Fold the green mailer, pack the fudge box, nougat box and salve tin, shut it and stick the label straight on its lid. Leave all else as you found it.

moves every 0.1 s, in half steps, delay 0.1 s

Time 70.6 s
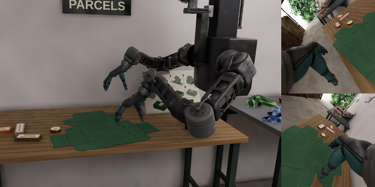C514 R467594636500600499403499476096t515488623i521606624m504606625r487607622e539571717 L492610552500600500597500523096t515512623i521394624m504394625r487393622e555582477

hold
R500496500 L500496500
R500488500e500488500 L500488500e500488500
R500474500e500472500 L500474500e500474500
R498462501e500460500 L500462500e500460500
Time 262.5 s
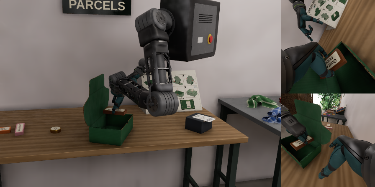C514 R484604652500591458401496490071t515488623i515605624m506544574r490540566e584530714 L469617609471596506480500402033t514487624i515422625m507455563r490457556e524577508

hold
hold
hold
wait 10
L499532503
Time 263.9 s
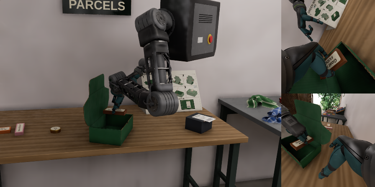C514 R484604652500591458401496490071t515488623i515605624m506544574r490540566e584530714 L469617608471596506480500402034t515488624i515422625m507455563r490457556e524577508

L499564503
L498580501
L500576500e501500504
L500574500e500502506
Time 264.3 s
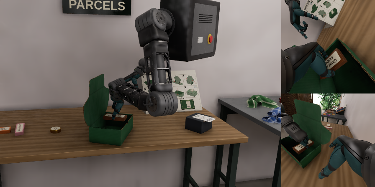C514 R484604652501591458401496490071t515488623i515605624m506544574r490540566e584530714 L469627609471596506480500402034t515488624i515422625m507455563r490457556e523577508

L502568499e498504507
L500552500e496504506
L500536500t501483498i501516497
L500518500t500494500i500505500
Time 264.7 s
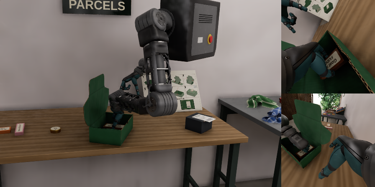C514 R484604652501591458401496490071t515488623i515605624m506544574r490540566e584530714 L469641609471596506480500402034t515488624i515422625m507455563r490457556e523577509

Lt500501500i500499500
Lt500503500i500497500
Lt500505500i500495500
Lt500509500i500489500m500501505r500501504
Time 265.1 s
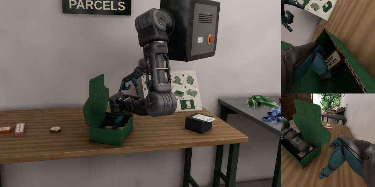C514 R484604652500591458401496490071t515488623i515605624m506544574r490540566e584530714 L469643609471596506480500402037t515490625i515420626m507455563r490457556e523578509

Lt500506500i500491500m500500506r500501505
Lt500503500i500495500m500500506r500501505
Lm500500506r500501505
Lt500499500m500501505r500501505
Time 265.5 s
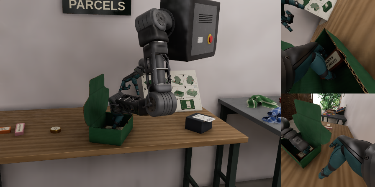C514 R484604652500591458401496490071t515488623i515605624m506544574r490540566e584530714 L469643609471596506480500402048t515497625i515411626m507456569r490459561e523578509

hold
hold
hold
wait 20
L498464501499500490500
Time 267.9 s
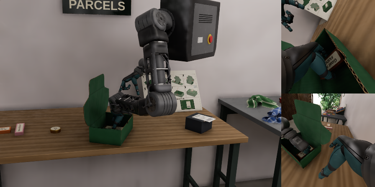C514 R484604652500591458401496490071t515488623i515605624m506544574r490540566e584530714 L469643609471596506480500402047t515496625i515411626m507457574r490459566e523578509

L496426501496500480500
L492400503495500478500e479504507
L495400497496500482500t500504500i500496500e483504506
L494410475497500486500e487498487
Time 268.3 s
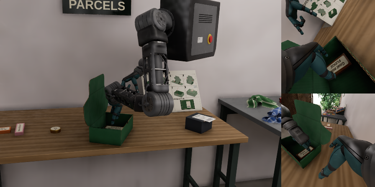C514 R484604652500591458401496490071t515488623i515605624m506544574r490540566e584530714 L469628609482598504480500402047t515496625i515411626m507457574r490459566e520578510

L490428444498498488500
L484458415497496492500
L483484398499496496500e517462425
L482498390499496498500e527454422
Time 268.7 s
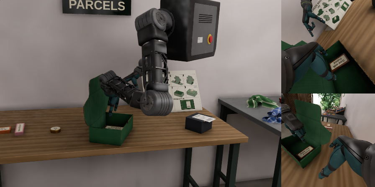C514 R484604652500591458401496490071t515488623i515605624m506544574r490540566e584530714 L467616596489599503482501402053t515499625i515407626m507457574r490459566e518575503

L482500388499494498500e528450425
L482498388499494498500e528448432
L482498388499496498500e528446438
L480498389499496498500e529446446
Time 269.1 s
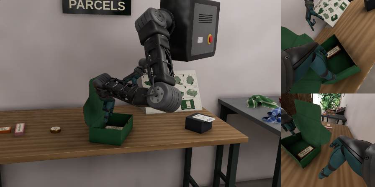C514 R484604652500591458401496490071t515488623i515605624m506544574r490540566e584530714 L463615573490599502486501401053t515500625i515407626m507457574r490459566e524565488

L476498390499494498500e525450456
L468498391499494498500e518458465
L457498396499494498500e502470474
L436498414499494498500e476488485
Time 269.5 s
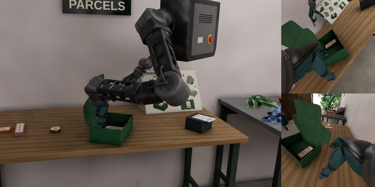C514 R484604652501591458401496490071t515488623i515605624m506544574r490540566e584530714 L458615550492600502489501401053t515500625i515407626m507457574r490459566e529555478

L415498433499494496500e449504492
L397498463499494496500
L390498486497494499500
L389498507497494499500
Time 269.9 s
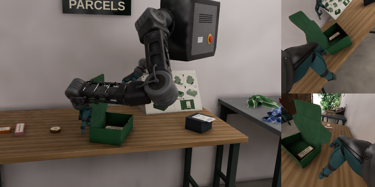C514 R484604652500591458401496490071t515488623i515605624m506544574r490540566e584530714 L440615538494600502493501400053t515500625i515407626m507457574r490459566e520555476

L389498522499494498500
L390498530499494498500
L392500536500494500500
L397500545500494500500
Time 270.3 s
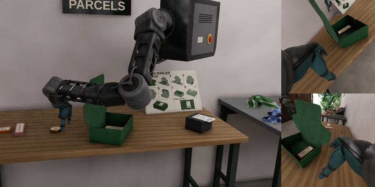C514 R484604652500591458401496490071t515488623i515605624m506544574r490540566e584530714 L417615542496600501497501400053t515500625i515407626m507457574r490459566e498558480

L402498554499494498500
L410498566499494498500
L423498578500494500500
L440500592500494500500
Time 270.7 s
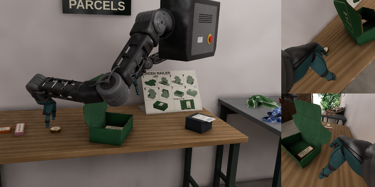C514 R484604652500591458401496490071t515488623i515605624m506544574r490540566e584530714 L397614554497600501501501400053t515500625i515407626m507457574r490459566e477560491

L454500602500494500500
L468500607500494500500
L482500611499494498500
L493500612499494498500
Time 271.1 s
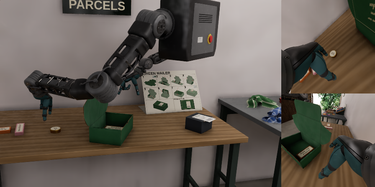C514 R484604652500591458401496490071t515488623i515605624m506544574r490540566e584530714 L388614576498600500505500400053t515500625i515407626m507457574r490459566e465562506

L495500613
L497500613502496499500
L499498606502496499500
L501498567500496500500
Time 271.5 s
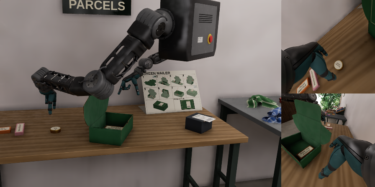C514 R484604652500591458401496490071t515488623i515605624m506544574r490540566e584530714 L387614599500600501508501400053t515500625i515407626m507457574r490459566e460563522

L500500525
hold
hold
hold
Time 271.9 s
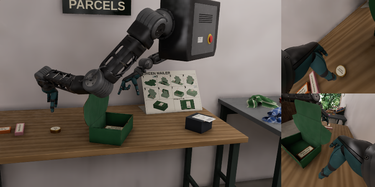C514 R484604652500591458401496490071t515488623i515605624m506544574r490540566e584530714 L387614605500600500510500400053t515500625i515407626m507457574r490459566e458563528

hold
hold
L500506500
L501536502
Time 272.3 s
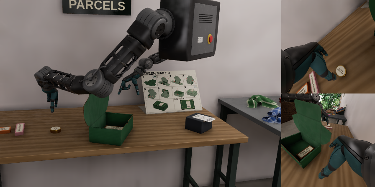C514 R484604652500591458401496490071t515488623i515605624m506544574r490540566e584530714 L387614605500600500510500400053t515500625i515407626m507457574r490459566e458563528

L501570502
L503588501
L501590502
L501586502
